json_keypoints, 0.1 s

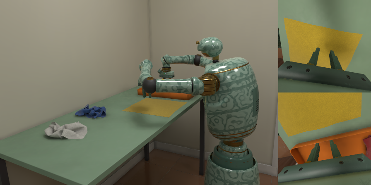R 552 -168 107, 0 -1 -100, 100 -1 0, 34. L 548 158 106, -1 0 -100, 100 -1 -1, 33. Base. Camera -300 1585 548, 52 -82 -24, -85 -53 -5
{"right": {"points": [551.9, -166.0, 226.6, 524.7, -167.4, 106.6, 578.8, -168.0, 106.6]}, "left": {"points": [548.9, 158.1, 226.0, 574.5, 157.7, 105.8, 521.2, 158.1, 106.2]}, "base": [0.0, 0.0, 0.000]}

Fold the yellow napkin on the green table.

{"right": {"points": [552.1, -167.8, 226.2, 524.8, -169.0, 106.3, 579.0, -169.6, 106.2]}, "left": {"points": [549.2, 156.2, 226.2, 574.7, 156.1, 105.9, 521.4, 156.5, 106.4]}, "base": [-5.3, 28.7, -0.001]}
